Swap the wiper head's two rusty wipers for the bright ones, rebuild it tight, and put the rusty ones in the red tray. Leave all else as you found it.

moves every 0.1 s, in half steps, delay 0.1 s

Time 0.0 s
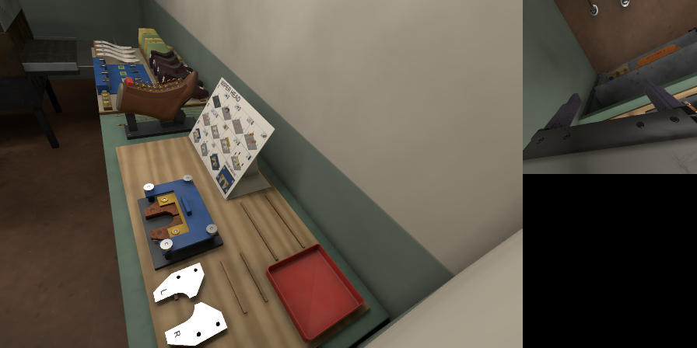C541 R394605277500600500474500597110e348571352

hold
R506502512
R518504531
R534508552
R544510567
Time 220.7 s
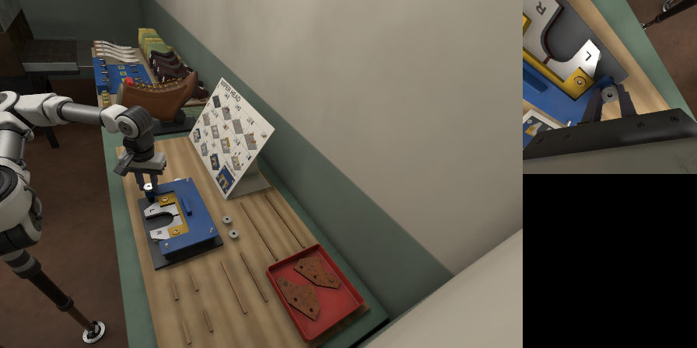C541 R431642381500600499401500511027e343598398

R501500502501626497500e496500497
R501500502499618498510
R500500500499580498509e504514503
R502500499499528498500
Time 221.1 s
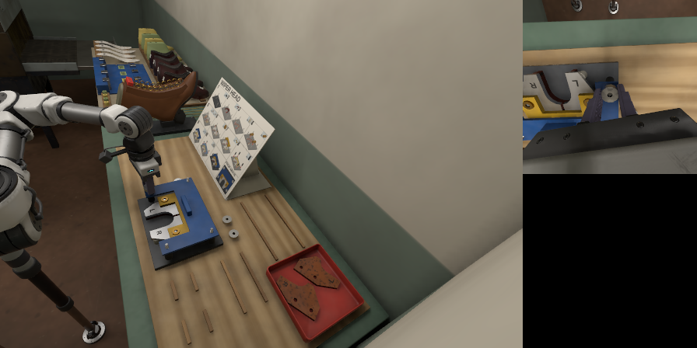C541 R431642381499600500445500583027e343599398

R502500499499462498500
R501500502499410498500
R500500500500384500500e488446481
R498500501500378500500
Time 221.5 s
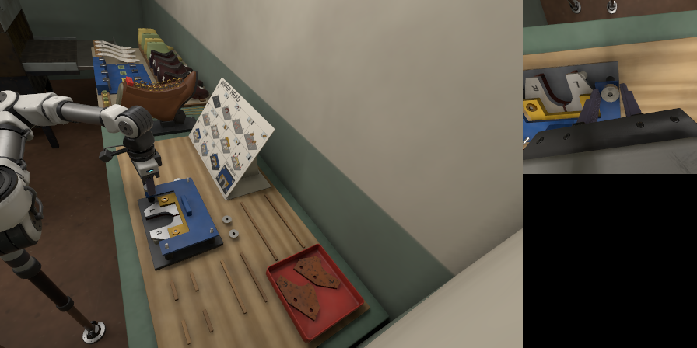C541 R431642381500600499433501574036e343597397

R500500500500378500500
R500500500500378500500e493440474
R500500500500378500500e496464484
R500498500500380500500e497480490
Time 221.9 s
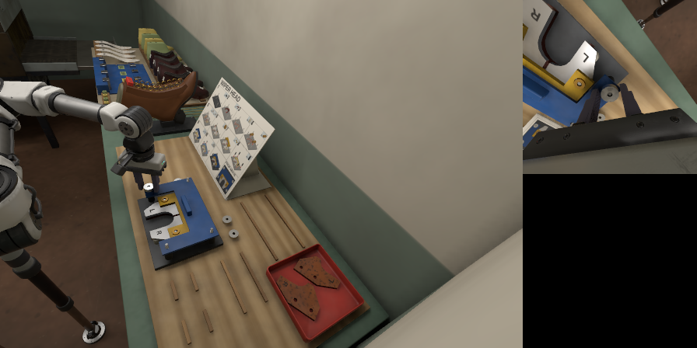C541 R431642381500600500400500497036e341585393

R500500500499380498500e498504501
R500500500499378498500e497500499
R500500500500378500500e501502502
R500500500498378501500e501502502
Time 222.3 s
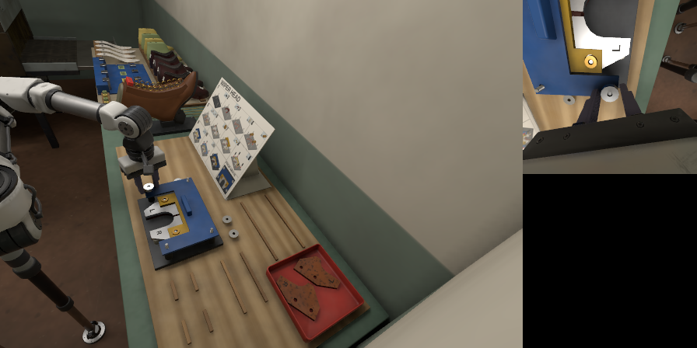C541 R431642381500600500436500423036e341583392

R500500500498378501500e499496498
R500500500500378500500e500502500
R500500500500378500500e501496497
R500500500500380500500e498502501
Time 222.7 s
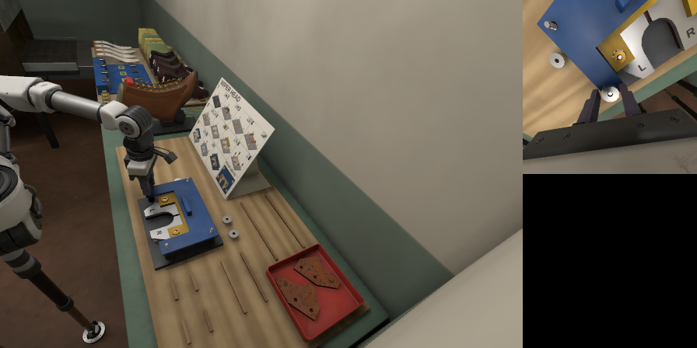C541 R431642381500600499517500401036e341582392

R500500500500378500500e500500500
R500500500500378500500e500500500
R500500500500378500500e503502501
R500500500500378500500e499494498
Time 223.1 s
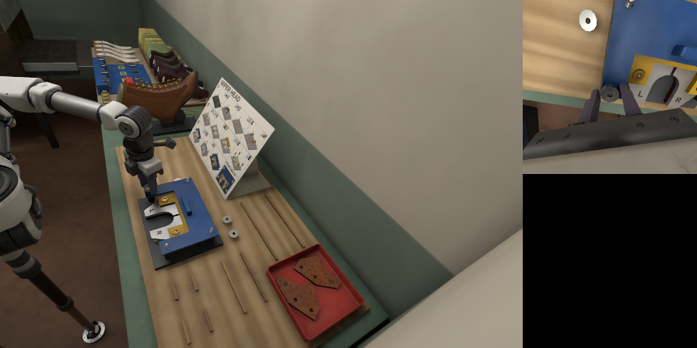C541 R431642381500600500586500448036e341582392

R500500500500378500500e498502501
R500500500498386501464e498492496
R500500500498424501500e497498499
R500500500500466500500e501504502
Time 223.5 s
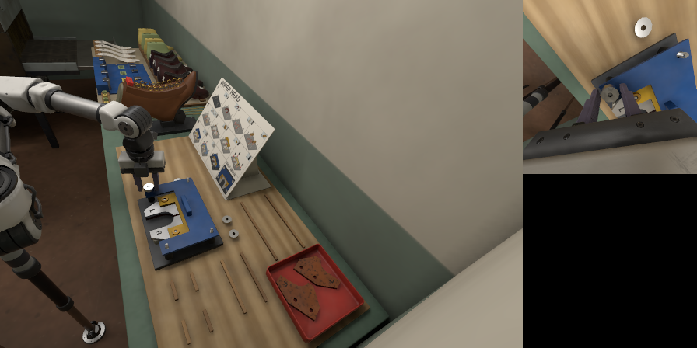C541 R431642381500600499596500529036e341582392

hold
hold
hold
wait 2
R500500500500550500500
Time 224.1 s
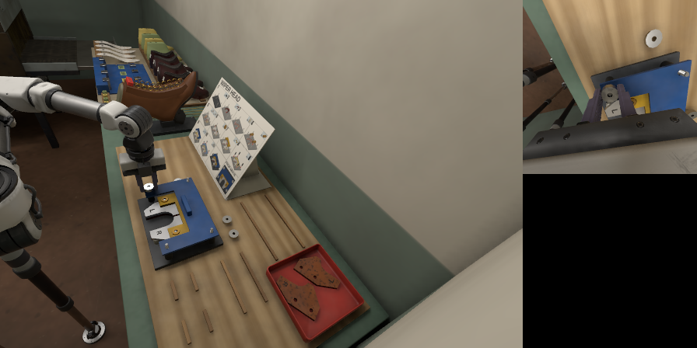C541 R431642381500600499590500543027e341583392

R500500500500598500500
R502500499502622499500e507564526
R501500497502624499500
R501502497500626500500
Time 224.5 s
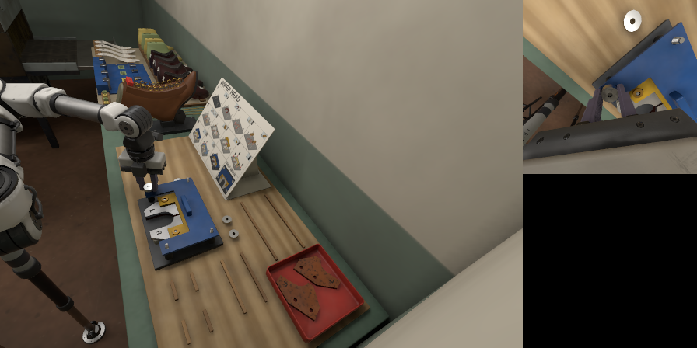C541 R431642381500600499600500491027e341590395

R499502498500626500500e504534512
R499502498500624500500e503516505
R499502498500624500500e498504501
R499502498499626498500e500508500
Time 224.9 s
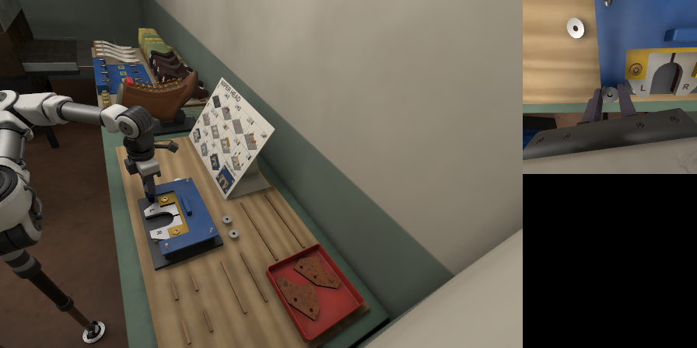C541 R431642381500600500556500417027e343598398

R500502500499626498500e497504499
R500502500500624500500e498502501
R500502500500624500500e496490497
R500502500499626498500e497504499
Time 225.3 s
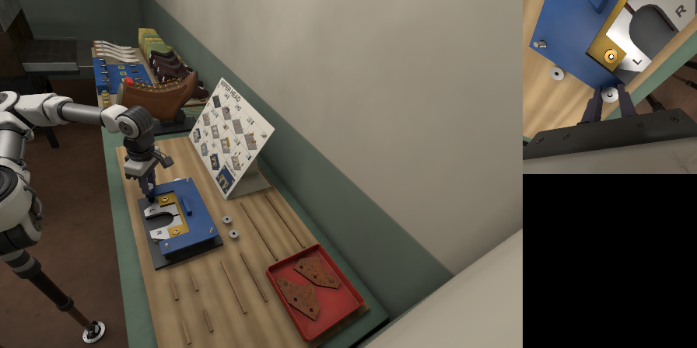C541 R431642381500600500472499404027e343598398

R500502500499626498500e496498497
R500502500499624498500e496512502
R500502500501624497500e496500497
R500502500501626497500e498512501
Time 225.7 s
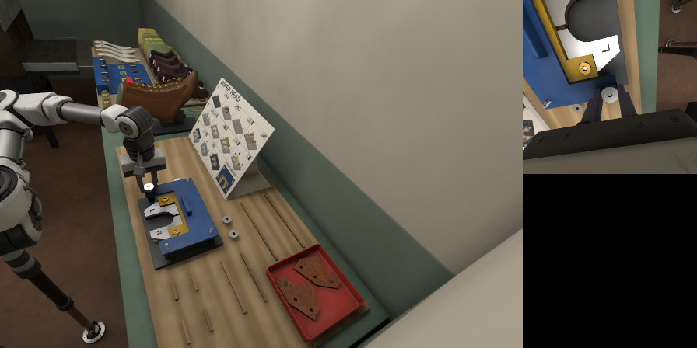C541 R431642381500600499408499460027e343598398

R501502502501626497500e496500497
R501502502499626498500e501512502
R501502502499624498500e495500498
R501502502499624498500e496512502
